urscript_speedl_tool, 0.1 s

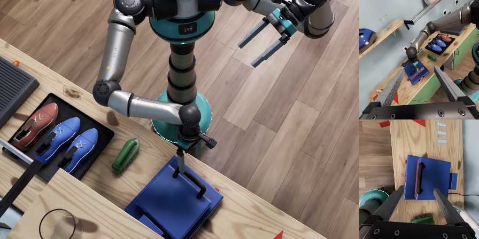R 37 1204 323, 3 93 -36, -64 -26 -72, 80. L 199 879 556, -70 57 -44, -31 31 90, 80. Camera 2329, 0 93 37, 100 0 0

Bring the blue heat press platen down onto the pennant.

speedl(in_tool([-0.020, -0.010, -0.087, 0.00, 0.00, 0.00]), a=5) # right
rq_move(0) # right
speedl(in_tool([0.000, 0.000, 0.000, 0.00, 0.00, 0.00]), a=5) # left
rq_move(0) # left
